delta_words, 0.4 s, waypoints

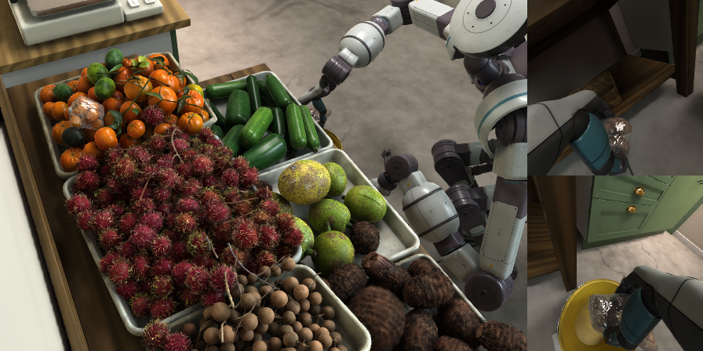R 195 1499 1745, 17 96 -22, -83 26 49, 56, tips 21 23 153, 30 98 154, 6 102 154. L 323 1528 1298, 1 100 4, 94 -2 33, 63, tips 21 -17 153, 30 -98 154, 6 -101 154. Camera 1907, 0 72 70, 100 0 0

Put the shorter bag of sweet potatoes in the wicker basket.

R down 30 away 1 tipaway 0 close 15t501519497i500483498m501495500 L down 31 tipleft 1 close 15t501477496i500515498m500507499
